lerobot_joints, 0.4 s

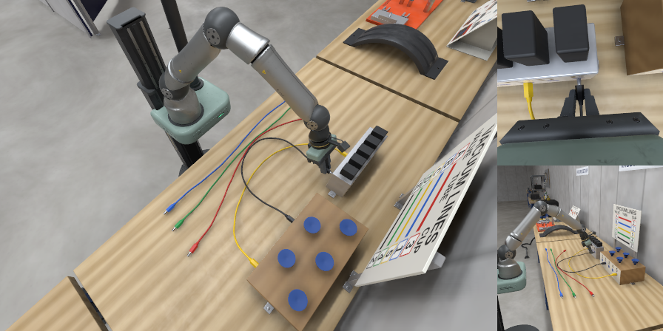R joints -18 38 -7 89 -1 31 14, 683 129 63, 38 0 -93, 0 -100 0, 16. Torso joints 482. Base. Camera 793 -344 822, -37 34 -86, 74 67 -6
{"j1.pos": -17.9, "j2.pos": 38.4, "j3.pos": -7.0, "j4.pos": 89.0, "j5.pos": -1.2, "j6.pos": 31.1, "j7.pos": 14.2, "grip.pos": 14, "t1.pos": 481.9, "forward.pos": 0.0, "left.pos": 0.0, "turn_left.pos": 0.0}

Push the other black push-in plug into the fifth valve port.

{"j1.pos": -17.3, "j2.pos": 40.0, "j3.pos": -6.8, "j4.pos": 86.4, "j5.pos": -1.0, "j6.pos": 32.2, "j7.pos": 13.8, "grip.pos": 0, "t1.pos": 481.9, "forward.pos": 0.0, "left.pos": 0.0, "turn_left.pos": 0.0}
